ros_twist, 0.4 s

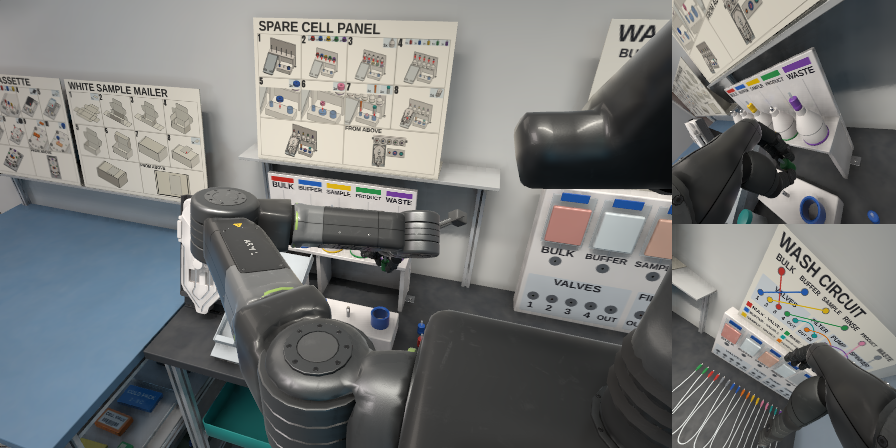R 449 -228 1345, 0 0 -100, 100 0 0, 96, tips 15 -12 123, 21 106 124, 4 106 125, -13 107 122, -28 104 102. L 509 273 1010, 23 7 -97, -68 -70 -21, 8, tips 15 -33 124, 24 -55 125, 6 -56 125, -10 -43 56, -22 -42 51. Base. Camera -209 125 1567, 80 28 -53, 32 -95 -2

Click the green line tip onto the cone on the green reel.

right_twist: {linear: {x: 0.000, y: 0.001, z: 0.000}, angular: {x: 0.00, y: 0.00, z: 0.00}}
right_gripper: {position: 0.096}
right_thumb: {thumb_x: 0.000, thumb_y: 0.000, thumb_z: 0.000}
right_index: {index_x: 0.000, index_y: 0.000, index_z: 0.000}
right_middle: {middle_x: 0.000, middle_y: 0.000, middle_z: 0.000}
right_ring: {ring_x: 0.000, ring_y: 0.000, ring_z: 0.000}
right_little: {little_x: 0.000, little_y: 0.000, little_z: 0.000}
left_twist: {linear: {x: 0.123, y: 0.124, z: 0.132}, angular: {x: -0.03, y: 0.09, z: 0.37}}
left_gripper: {position: 0.000}
left_thumb: {thumb_x: 0.000, thumb_y: 0.000, thumb_z: 0.000}
left_index: {index_x: 0.000, index_y: 0.000, index_z: 0.000}
left_middle: {middle_x: 0.000, middle_y: 0.000, middle_z: 0.000}
left_ring: {ring_x: 0.000, ring_y: 0.000, ring_z: 0.000}
left_little: {little_x: 0.000, little_y: 0.000, little_z: 0.000}
cmd_vel: {linear: {x: 0.000, y: 0.000}, angular: {z: 0.000}}
